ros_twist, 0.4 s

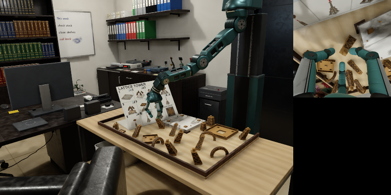R 597 -227 109, -2 9 -100, -57 82 9, 45, tips 0 -31 152, 26 15 152, -26 15 152. Base. Camera 1526 736 594, -64 -72 -26, -74 67 -4

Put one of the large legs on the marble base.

twist: {linear: {x: -0.042, y: 0.007, z: -0.073}, angular: {x: 0.00, y: 0.00, z: 0.00}}
gripper: {position: 0.044}
thumb: {thumb_x: 0.000, thumb_y: 0.000, thumb_z: 0.000}
index: {index_x: 0.000, index_y: 0.000, index_z: 0.000}
middle: {middle_x: 0.000, middle_y: 0.000, middle_z: 0.000}
cmd_vel: {linear: {x: 0.000, y: 0.000}, angular: {z: 0.000}}
